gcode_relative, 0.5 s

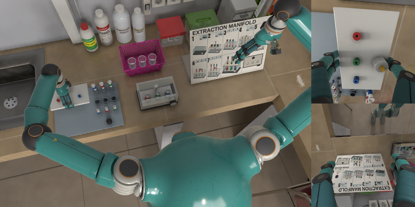R 386 -333 386, 0 1 -100, 0 100 1, 126, tips 0 -75 146, 12 74 147, -12 74 147. L 542 467 74, 1 1 -100, 100 1 1, 104, tips 0 62 146, 12 -59 147, -12 -59 147. Base. Camera -47 169 1156, 38 -10 -92, -23 -97 1

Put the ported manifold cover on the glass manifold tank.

T2 G91 G1 X-10.7 Y-57.5 Z67.6 A0.0 B-0.2 C-0.1 S89.3
